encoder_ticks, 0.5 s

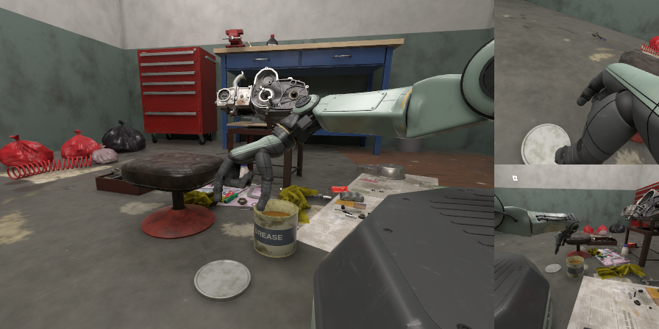R joints -43 8 81 47 -74 -48, 295 441 182, -37 12 -92, 1 99 12, 53, tips 19 7 148, 20 106 150, 8 53 89, -13 49 79. Torso joints 100. Camera -202 313 380, 95 21 -22, 22 -98 0
1562,2136,2968,2584,1201,1499,53,19,7,148,20,106,150,8,53,89,-13,49,79,100

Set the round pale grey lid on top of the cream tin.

1496,2126,2961,2569,1245,1310,54,19,7,148,20,106,150,8,53,89,-13,49,79,100
